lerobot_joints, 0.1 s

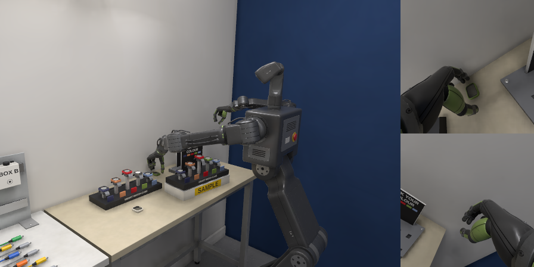R joints 96 74 -87 119 -131 57 -123, 538 -312 287, 38 0 -93, 93 0 38, 16, tips 15 31 125, 24 62 125, 6 62 125, -10 40 66, -22 39 59. L joints 76 24 -94 63 55 -46 55, 663 126 37, 0 -8 -100, -100 2 0, 68, tips 15 -5 125, 24 -89 126, 6 -89 126, -10 -40 66, -22 -39 60. Torso joints 474. Base. Camera -523 1310 657, 58 -78 -23, -80 -60 3
{"right_j1.pos": 96.0, "right_j2.pos": 73.9, "right_j3.pos": -87.3, "right_j4.pos": 119.0, "right_j5.pos": -131.3, "right_j6.pos": 57.2, "right_j7.pos": -122.8, "right_grip.pos": 16, "right_thumb_x.pos": 15.2, "right_thumb_y.pos": 31.3, "right_thumb_z.pos": 124.6, "right_index_x.pos": 23.5, "right_index_y.pos": 62.0, "right_index_z.pos": 125.2, "right_middle_x.pos": 6.5, "right_middle_y.pos": 62.2, "right_middle_z.pos": 125.4, "right_ring_x.pos": -9.9, "right_ring_y.pos": 39.9, "right_ring_z.pos": 66.0, "right_little_x.pos": -21.6, "right_little_y.pos": 38.9, "right_little_z.pos": 59.5, "left_j1.pos": 75.5, "left_j2.pos": 24.0, "left_j3.pos": -93.5, "left_j4.pos": 63.3, "left_j5.pos": 54.8, "left_j6.pos": -46.4, "left_j7.pos": 54.8, "left_grip.pos": 71, "left_thumb_x.pos": 14.7, "left_thumb_y.pos": -5.3, "left_thumb_z.pos": 124.7, "left_index_x.pos": 23.9, "left_index_y.pos": -88.5, "left_index_z.pos": 125.9, "left_middle_x.pos": 5.9, "left_middle_y.pos": -88.6, "left_middle_z.pos": 125.6, "left_ring_x.pos": -9.9, "left_ring_y.pos": -40.1, "left_ring_z.pos": 66.0, "left_little_x.pos": -21.5, "left_little_y.pos": -39.0, "left_little_z.pos": 59.6, "t1.pos": 474.2, "forward.pos": 0.0, "left.pos": 0.0, "turn_left.pos": 0.0}

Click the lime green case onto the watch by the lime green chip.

{"right_j1.pos": 96.0, "right_j2.pos": 73.9, "right_j3.pos": -87.3, "right_j4.pos": 119.0, "right_j5.pos": -131.3, "right_j6.pos": 57.2, "right_j7.pos": -122.8, "right_grip.pos": 17, "right_thumb_x.pos": 15.3, "right_thumb_y.pos": 31.2, "right_thumb_z.pos": 124.6, "right_index_x.pos": 23.5, "right_index_y.pos": 61.5, "right_index_z.pos": 125.1, "right_middle_x.pos": 6.5, "right_middle_y.pos": 62.3, "right_middle_z.pos": 125.5, "right_ring_x.pos": -9.9, "right_ring_y.pos": 39.9, "right_ring_z.pos": 65.9, "right_little_x.pos": -21.4, "right_little_y.pos": 38.8, "right_little_z.pos": 59.5, "left_j1.pos": 74.8, "left_j2.pos": 23.4, "left_j3.pos": -93.2, "left_j4.pos": 61.3, "left_j5.pos": 55.7, "left_j6.pos": -44.8, "left_j7.pos": 52.9, "left_grip.pos": 71, "left_thumb_x.pos": 14.8, "left_thumb_y.pos": -5.2, "left_thumb_z.pos": 124.6, "left_index_x.pos": 23.8, "left_index_y.pos": -88.7, "left_index_z.pos": 125.9, "left_middle_x.pos": 5.9, "left_middle_y.pos": -88.8, "left_middle_z.pos": 125.6, "left_ring_x.pos": -9.9, "left_ring_y.pos": -40.0, "left_ring_z.pos": 66.0, "left_little_x.pos": -21.3, "left_little_y.pos": -39.0, "left_little_z.pos": 59.7, "t1.pos": 474.2, "forward.pos": 0.0, "left.pos": 0.2, "turn_left.pos": 0.0}
